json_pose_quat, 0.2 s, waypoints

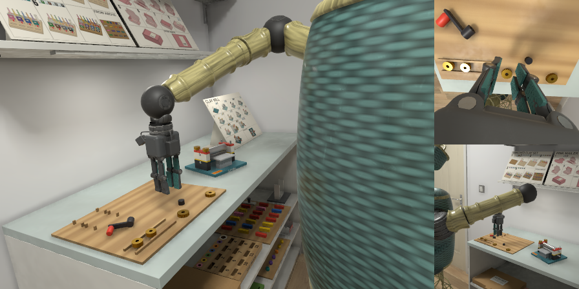R 592 116 100, 1 -1 -100, 17 -98 1, 31. Base. Camera -102 480 395, 76 -60 -24, -63 -77 -7
{"arm": {"position": [0.592, 0.116, 0.100], "rotation": [0.003, 0.996, 0.087, 0.003], "gripper": 0.031}, "base": [0.000, 0.000, 0.000]}

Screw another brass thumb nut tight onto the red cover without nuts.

{"arm": {"position": [0.562, 0.159, 0.094], "rotation": [0.000, 0.978, 0.208, 0.000]}}
